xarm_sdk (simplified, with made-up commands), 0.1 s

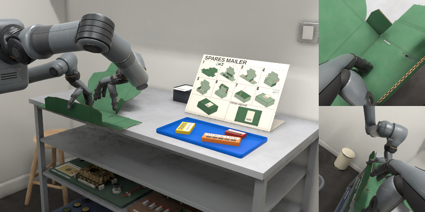R 392 -236 918, 2 21 -98, 4 98 21, 91, tips 17 -6 124, 28 99 125, 6 103 125, -18 102 121. L 434 -16 836, -29 3 -96, -95 11 29, 96, tips 18 8 122, 29 -106 123, 6 -107 124, -18 -107 121. Base. Camera -569 -1278 1307, 75 60 -28, 63 -78 2
right.set_servo_cartesian([391.8, -235.6, 918.2, 167.8, 0.6, 177.3])
right.set_gripper_position(805)
right.move_thumb(17.2, -6.3, 123.6)
right.move_index(28.4, 99.4, 125.0)
right.move_middle(5.6, 102.9, 124.6)
right.move_ring(-17.6, 102.3, 121.0)
left.set_servo_cartesian([434.4, -15.8, 835.9, 163.0, -0.1, -96.4])
left.set_gripper_position(850)
left.move_thumb(17.6, 8.5, 121.7)
left.move_index(29.1, -106.0, 123.5)
left.move_middle(5.6, -107.0, 124.2)
left.move_ring(-18.0, -107.4, 121.1)
base.move(0.0, 0.0, 0.0)

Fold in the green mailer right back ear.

right.set_servo_cartesian([355.3, -242.7, 896.8, 167.8, 0.6, 179.0])
right.set_gripper_position(781)
right.move_thumb(17.2, -2.4, 124.1)
right.move_index(28.1, 99.0, 125.0)
right.move_middle(5.6, 102.2, 124.7)
right.move_ring(-17.7, 99.6, 121.0)
left.set_servo_cartesian([433.4, -14.5, 829.1, 161.3, -0.1, -96.3])
left.move_thumb(17.2, 8.4, 121.9)
left.move_index(28.8, -105.9, 123.5)
left.move_middle(5.6, -110.8, 124.0)
left.move_ring(-17.6, -107.4, 121.1)
base.move(0.1, 0.0, 0.0)
